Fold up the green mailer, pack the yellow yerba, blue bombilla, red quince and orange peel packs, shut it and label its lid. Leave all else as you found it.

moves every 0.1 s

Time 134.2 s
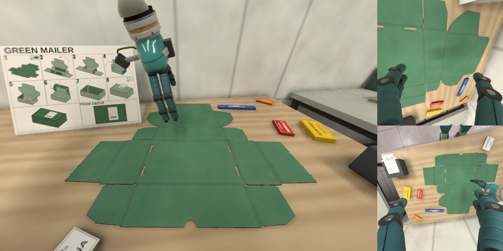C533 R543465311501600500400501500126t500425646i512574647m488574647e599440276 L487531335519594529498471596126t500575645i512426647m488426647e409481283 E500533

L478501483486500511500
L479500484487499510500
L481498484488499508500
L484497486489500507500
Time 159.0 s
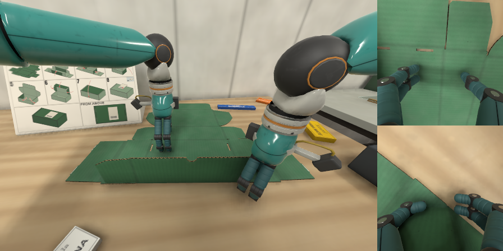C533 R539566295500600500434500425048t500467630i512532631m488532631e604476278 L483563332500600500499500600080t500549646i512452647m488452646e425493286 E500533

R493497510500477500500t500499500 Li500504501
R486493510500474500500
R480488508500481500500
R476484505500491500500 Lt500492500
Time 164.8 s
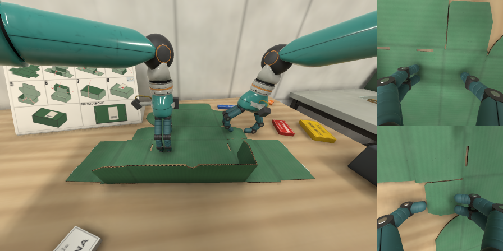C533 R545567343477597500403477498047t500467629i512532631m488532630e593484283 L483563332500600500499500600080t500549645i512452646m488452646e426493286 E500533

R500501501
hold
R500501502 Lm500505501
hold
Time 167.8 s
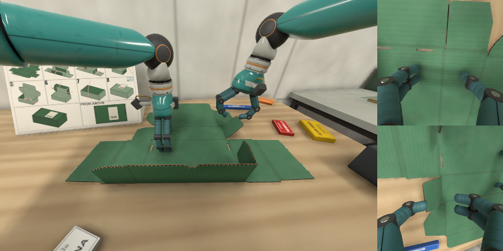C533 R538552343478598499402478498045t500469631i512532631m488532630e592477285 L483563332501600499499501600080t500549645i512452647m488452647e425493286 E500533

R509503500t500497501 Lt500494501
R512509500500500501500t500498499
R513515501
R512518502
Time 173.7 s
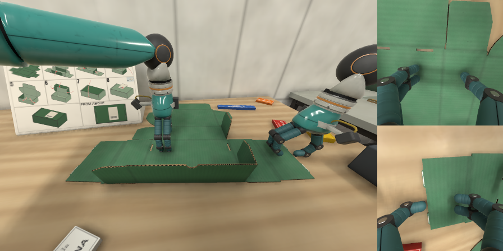C533 R570567315477597500403477498047t500467629i512532631m488532630e622477261 L483563332501600500499500600080t500549645i512452646m488452647e425493286 E500533

Li500505502
hold
R500501502
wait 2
R498501501
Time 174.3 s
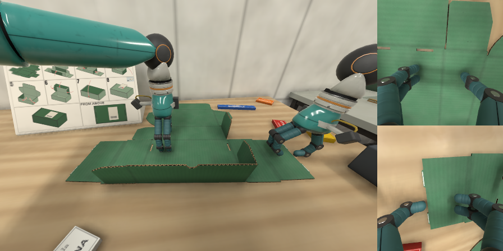C533 R570567315477597500403477498048t500467630i512532631m488532630e622477261 L483563332500600499499501600080t500549645i512452647m488452647e426493286 E500533

R494501501t500500499 Lt500497501i500505501
R490501501500500499500
R489501501
R489501501
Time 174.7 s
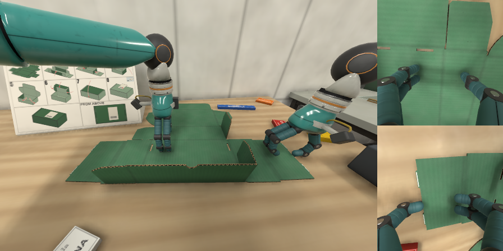C533 R567566315479598500402479498053t500462629i512532631m488532630e621477263 L483563332500600500499500600080t500549646i512452647m488452647e425493286 E500533

R492501501t500505500
R494501501t500508500
R494499501t500509499 Lm500500501
R493495501t500511499 Lm500500501
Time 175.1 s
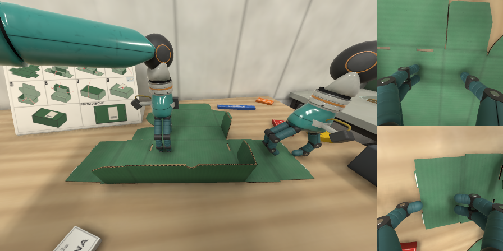C533 R567566315479598500402479498054t500461631i512532631m488532630e621477263 L483563332500600500499500600080t500549646i512452647m488452647e425493286 E500533

R492490501t500512498 Lm500500501
R490486501t500513498 Lm500500501
R488484501t500514497 Lm500500501
R487483501t500515496 Lm500499500
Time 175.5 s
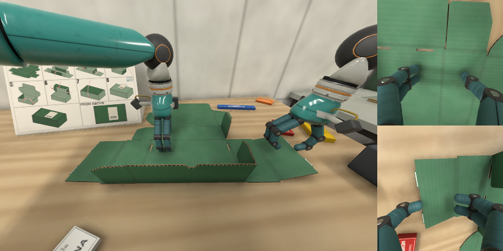C533 R566559315479598500402479499054t500461631i512532631m488532630e622474262 L483563332500600500499500600080t500549646i512452647m488452647e425493286 E500533

R487484501t500516496 Lt500497500m500499500
R486485501t500516496 Lm500499500
R485487501t500515498
R485489501
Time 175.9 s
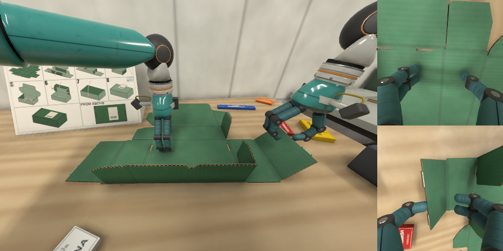C533 R563552315479598500402479498043t500472628i512532631m488532630e622471263 L483563332500600500499500600080t500549645i512452646m488452646e425493286 E500533

R486492501
R487494501t500503502 Lm500500501
R487494501t500499502 L498518497
R488495501t500495502
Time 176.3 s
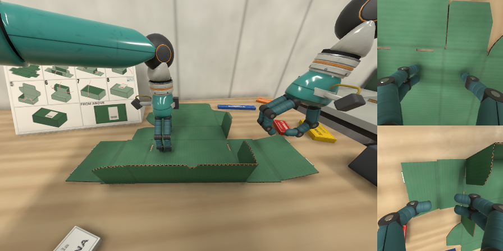C533 R557548315478598500402478498039t500476629i512532631m488532630e620470264 L483563332500600500500500600080t500549645i512452646m488452646e426493286 E500533

Rt500492501 Lt500497501m500499501
R499500501t500492500
hold
hold
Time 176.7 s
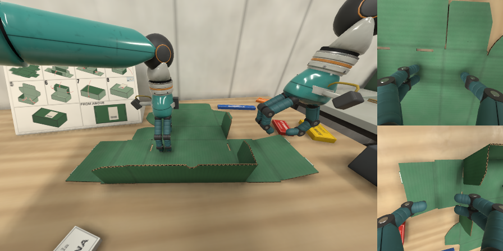C533 R557548315478598500402478498047t500468630i512532631m488532630e620470265 L483563332500600500499500600080t500549646i512452646m488452646e425493286 E500533

R505495502499500501500
R510491502
R516499502
R520512502
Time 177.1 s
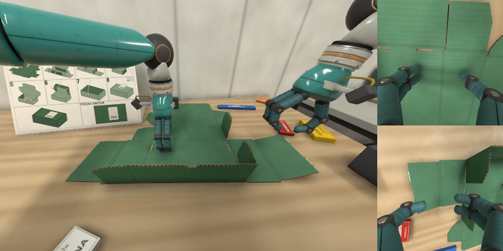C533 R562546315477597499403477498047t500467630i512532631m488532630e622469263 L483563332500600500499500600080t500549646i512452646m488452646e425493286 E500533

R522518502
R521518502
R517520501
R511523502
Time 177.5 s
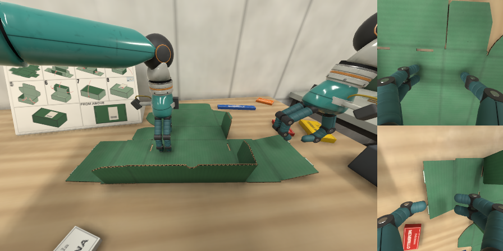C533 R570555315477597499403477498047t500467630i512532631m488532630e624472259 L483563332500600500499500600080t500549646i512452646m488452646e425493286 E500533

R508524502
R507523502
R503522501e497507502
R498520501
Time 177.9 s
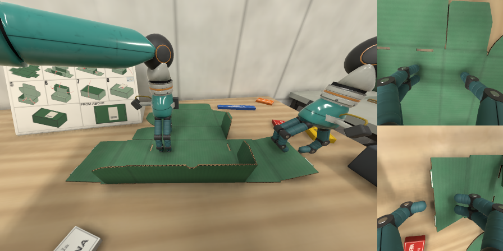C533 R572564315477597499403477498047t500467630i512532631m488532630e624476260 L483563332500600500499500600080t500549646i512452646m488452646e425493286 E500533

R487512501
R478506500 Lm500499501
R474501501
R474500501
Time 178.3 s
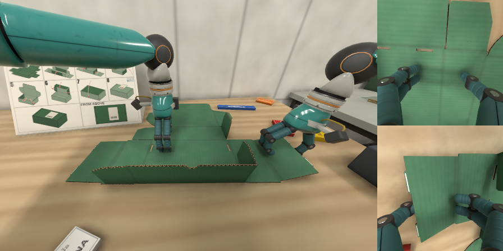C533 R563566315477597499403477498048t500467630i512532631m488532630e620479263 L483563332500600500499500600080t500549646i512452646m488452646e426493286 E500533

R474501500
R474499500 Lt500497500
R479490501
R482481500
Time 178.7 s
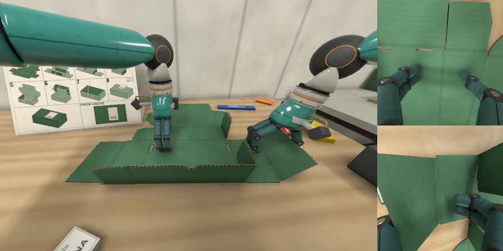C533 R554563315478597500403478498051t500463630i512532631m488532630e617479267 L483563332500600500499500600080t500549645i512452646m488452646e425493286 E500533

R482476500
R482471501t500505499e496485507 Lm500498501
R479470501
R475471501t500505499
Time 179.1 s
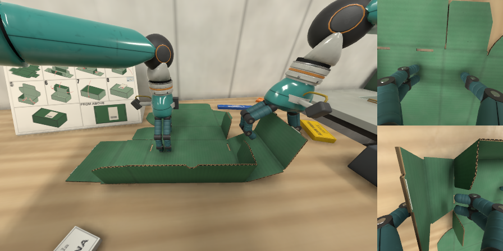C533 R546550314478597500403478498049t500466629i512532631m488532630e615474270 L483563332500600500499500600080t500549645i512452646m488452646e425493286 E500533

R471475500
R468480500t500504500
R465485500t500503500
R464489500
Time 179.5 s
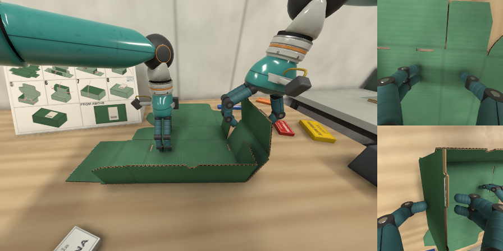C533 R534542314477597500403477498046t500468629i512532631m488532630e608471275 L483563332500600500499500600080t500549645i512452646m488452646e425493286 E500533

R468495500t500501500
R473498501e481499513
R484500501 Li500505502
Rt500500499
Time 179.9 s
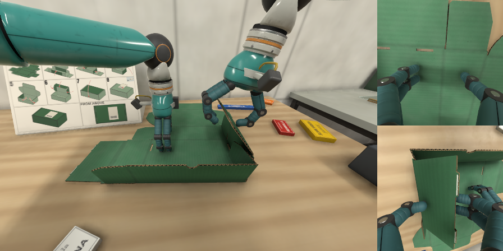C533 R523540314477597500403477498047t500468629i512532631m488532630e601471280 L483563332500600500499500600080t500549645i512452647m488452647e425493286 E500533

Rt500500499
R503502502t500499500 Lt500498501
R516501502499500500500t500500501
R531500502
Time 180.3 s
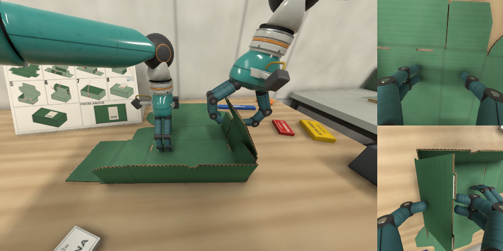C533 R528540314477597499403477498047t500467629i512532631m488532630e603470279 L483563332500600500499500600080t500549646i512452647m488452647e426493286 E500533

R541502503t500500501
R542503503t500500501 L498519497
R540498502 Li500504501
R536490502e521487481
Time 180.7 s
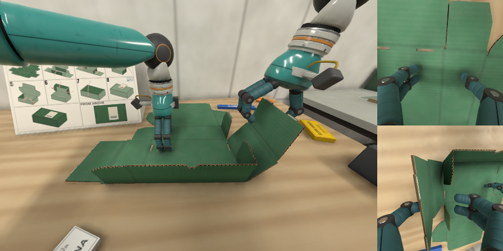C533 R545539314477597499403477498047t500467630i512532631m488532630e614469271 L483563332500600500499500600080t500549646i512452647m488452647e425493286 E500533

R532480503t500500499
R526472503
R518471502500500499500
R511474502500500498500
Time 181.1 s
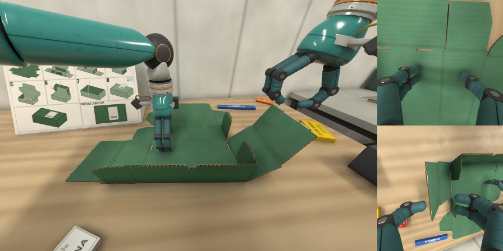C533 R555528314478598499403478498047t500467629i512532631m488532630e621462264 L483563332500600500499500600080t500549646i512452647m488452647e425493286 E500533

R505485502
R501496502 Lm500497500
hold
hold
hold
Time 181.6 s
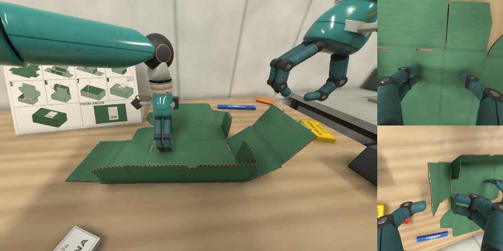C533 R556525315479598499402479498047t500467629i512532631m488532630e621460263 L483563332500600500499500600080t500549646i512452647m488452646e425493286 E500533

R484504500500500498500t500498503i500505506m500504506 L498496497t500495500i500506500m500503500
R467506498500500496500t500494510i500509515m500509515 L495475495t500490492i500513489m500512489
R460505497500500494500t500485515i500510513m500510513 L489457491501499500500t500489489i500511486m500512490
R461506495500500494500e471499525 L482456481t500491488i500509486m500511486
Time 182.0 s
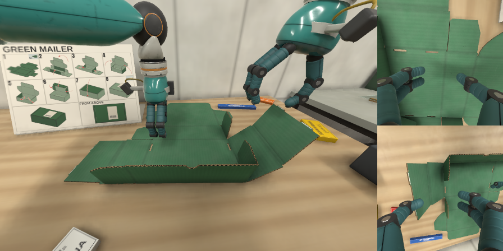C533 R543526313485599500401485498068t500457642i512542644m488542644e614461270 L480550328500600501499499600056t500538638i512466636m488464638e420488286 E500533

R463512494500500495500t500491506i500507503m500507503 L479465473500498500500t500497494i500502493m500504493
R464516495500500495500i500505502m500505502 L479473469499495500500t500499498i500501497m500503495
R465518496499500494500 L482488461499489500500i500500499
R465517496499500494500 L485501453499483500500t500499498
